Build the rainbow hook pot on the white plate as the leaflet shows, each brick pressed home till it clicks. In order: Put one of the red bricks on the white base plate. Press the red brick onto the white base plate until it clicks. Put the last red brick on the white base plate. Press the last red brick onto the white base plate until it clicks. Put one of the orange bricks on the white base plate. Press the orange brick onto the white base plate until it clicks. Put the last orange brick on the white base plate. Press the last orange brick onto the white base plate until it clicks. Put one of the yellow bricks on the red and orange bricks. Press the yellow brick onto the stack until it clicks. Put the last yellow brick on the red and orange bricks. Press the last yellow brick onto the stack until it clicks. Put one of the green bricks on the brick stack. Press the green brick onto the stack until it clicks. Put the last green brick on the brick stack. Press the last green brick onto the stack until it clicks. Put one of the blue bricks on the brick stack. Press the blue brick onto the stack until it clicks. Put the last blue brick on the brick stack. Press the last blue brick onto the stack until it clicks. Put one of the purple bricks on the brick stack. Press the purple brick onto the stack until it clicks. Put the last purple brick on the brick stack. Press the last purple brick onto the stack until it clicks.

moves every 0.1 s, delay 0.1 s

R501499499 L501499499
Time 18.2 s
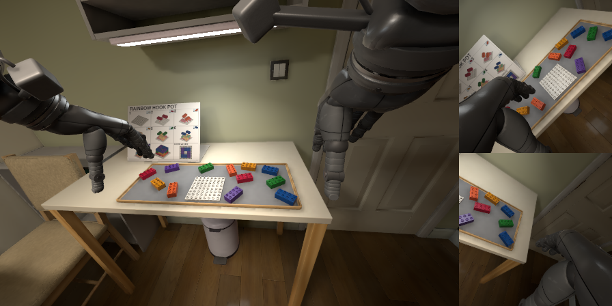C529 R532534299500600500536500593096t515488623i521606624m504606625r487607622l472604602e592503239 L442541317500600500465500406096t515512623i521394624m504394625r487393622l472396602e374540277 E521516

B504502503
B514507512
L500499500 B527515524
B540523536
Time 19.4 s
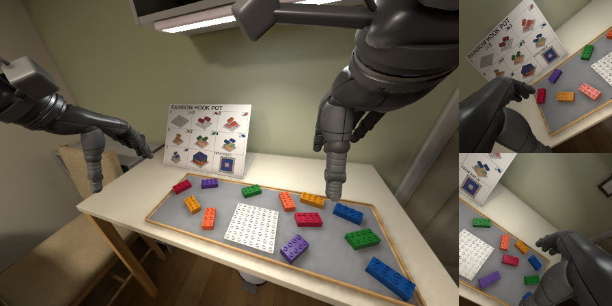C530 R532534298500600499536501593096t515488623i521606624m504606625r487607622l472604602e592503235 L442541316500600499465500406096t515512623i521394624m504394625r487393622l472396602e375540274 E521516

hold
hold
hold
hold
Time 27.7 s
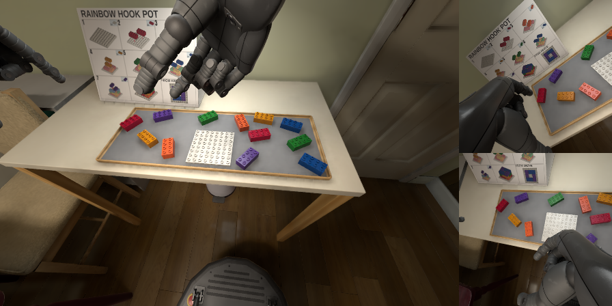C553 R478523293424552461504564576037t515509624i515577625m506544574r490540566l479539559e586508277 L421532304500600500490500401072t515512623i515395624m506456574r490459566l479461559e366532248 E506539

R475467494463516531500t500502500i500496500
R479466499462517529500t500505500i501490499m500500498r500501498l500501499e502515507
R485465506461517528500t500502500i500499500m499500500r500501500l500501500e504514505
R489466510460516527500t499500500m500500501e503512504
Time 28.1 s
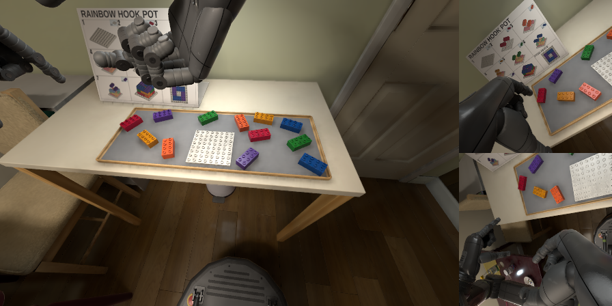C553 R467509291405499468486591538026t515516624i515570625m506544573r490540565l478539559e587516281 L421532304500600500490500401072t515512623i515395624m506456574r490459566l479461559e366532247 E506539

R494468517460516525500t500502500m500500501r500500501
R498469522459516524500
R502473527459516523500i500501500l501499500
R506477530458515523500
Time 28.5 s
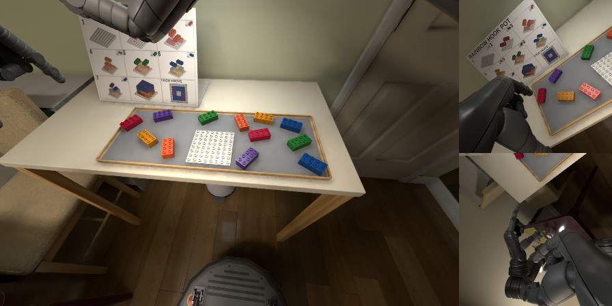C553 R464495300409458501458590493026t515518624i515574625m506544574r490540566l478540559e588519282 L421532304500600500490500401072t515512623i515395624m506456574r490459566l479461559e366532247 E506539

R509483534458515522500
R512487536458515521500
R515494538458515521500
R518498540458515521500
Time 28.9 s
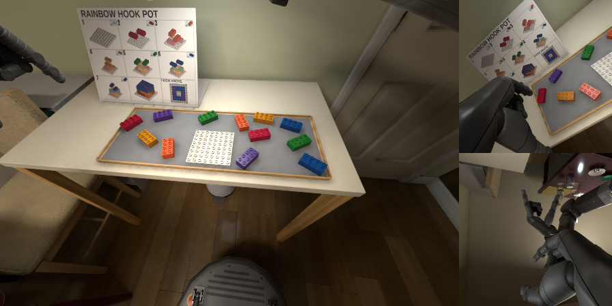C553 R468488316429448547430560460025t515519624i515574625m506544574r490540566l479539560e591517280 L421532304500600500490500401072t515512623i515395624m506456574r490459566l479461559e366532247 E506539

R521506540458515521500
R523510540458515521500
R524518539458515521500
R525523537459516520500
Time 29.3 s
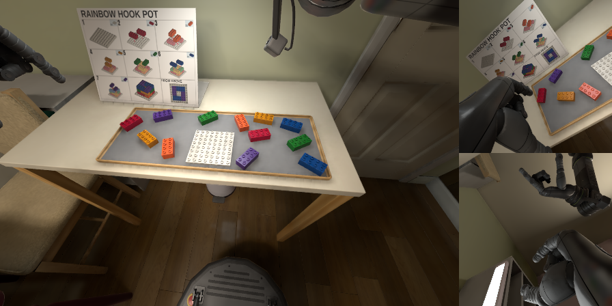C553 R477492334455470584411511456025t515519624i515575625m506544574r490540566l479539560e593509274 L421532304500600500490500401072t515512623i515395624m506456574r490459566l479461559e366532248 E506539

R526530534459517520500
R528535531458518520500
R528541526459518520500
R529544522459519520500
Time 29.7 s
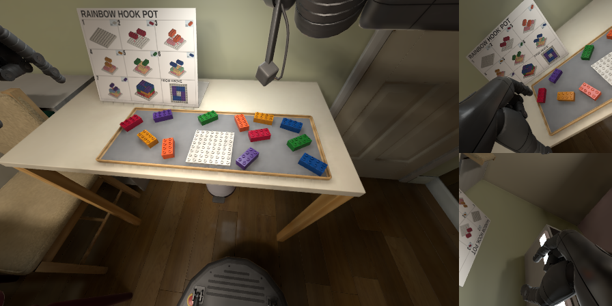C553 R488506348478513597407468483025t515519624i515575625m506544574r490540566l479539560e592503270 L421532304500600500490500401072t515512623i515395624m506456574r490459566l479461559e366532247 E506539

R529549516460521519500
R529552511459523518500
R529555504460524517500e490486494
R529556498460524517500e491489496
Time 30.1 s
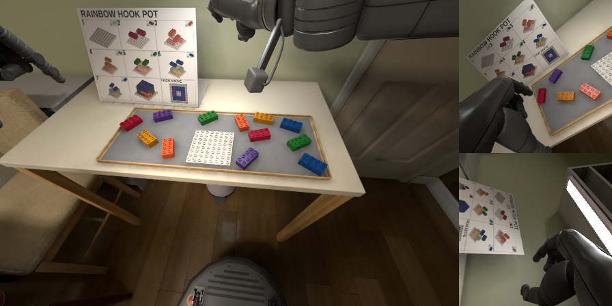C553 R500528354495559580420449533025t515519624i515575625m506544574r490540566l479539560e590499268 L421532304500600500490500401072t515512623i515395624m506456574r490459566l479461559e365532247 E506539

R529559491461526515500e493493498
R528561485462526513500e494499502
R527563478463527511500e495503505
R526560474465527509500e498507508
